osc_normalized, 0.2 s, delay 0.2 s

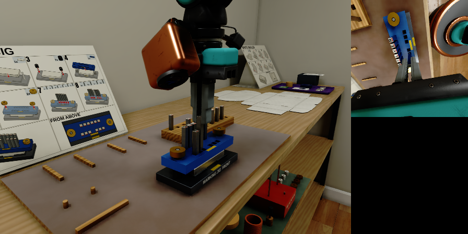R 516 -95 135, 0 0 -100, -100 3 0, 9. Camera 288 272 258, 60 -75 -28, -79 -62 -1

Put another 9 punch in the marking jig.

[-0.002, -0.003, -0.032, 0.000, 0.000, 0.000, 1.00]
